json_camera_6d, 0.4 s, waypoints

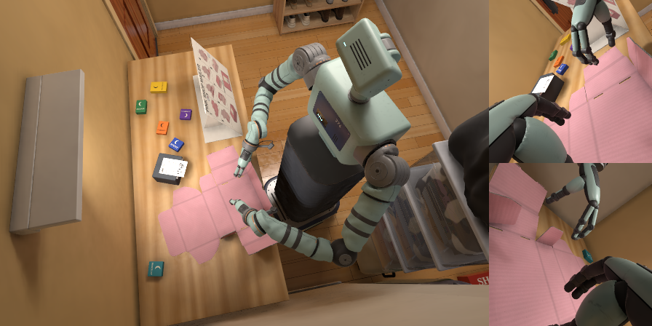R -11 31 1265, -14 49 86, -48 72 -49, 44, tips 13 12 105, 18 68 105, 3 70 105. L -8 190 1181, -2 34 94, 72 66 -22, 81, tips 13 10 103, 18 -88 105, 3 -89 105. Base. Camera 1300, -2 -38 -93
{"right": {"position": [-0.011, 0.031, 1.265], "rotation": [0.864, 0.486, -0.132, -0.482, 0.723, -0.495], "gripper": 0.044, "thumb": [0.013, 0.012, 0.105], "index": [0.018, 0.068, 0.105], "middle": [0.003, 0.070, 0.105]}, "left": {"position": [-0.008, 0.190, 1.181], "rotation": [0.694, -0.672, 0.256, 0.719, 0.658, -0.222], "gripper": 0.081, "thumb": [0.013, 0.010, 0.103], "index": [0.018, -0.088, 0.105], "middle": [0.003, -0.089, 0.105]}, "base": [0.000, 0.000, 0.000]}

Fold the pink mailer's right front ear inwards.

{"right": {"position": [0.035, -0.039, 1.308], "rotation": [0.679, 0.701, -0.217, -0.694, 0.516, -0.502], "gripper": 0.049, "thumb": [0.013, 0.009, 0.105], "index": [0.018, 0.070, 0.105], "middle": [0.003, 0.069, 0.105]}, "left": {"position": [-0.027, 0.182, 1.284], "rotation": [0.727, -0.642, 0.242, 0.686, 0.669, -0.286], "gripper": 0.081, "thumb": [0.012, 0.010, 0.104], "index": [0.018, -0.089, 0.105], "middle": [0.003, -0.089, 0.105]}, "base": [0.000, 0.000, 0.000]}
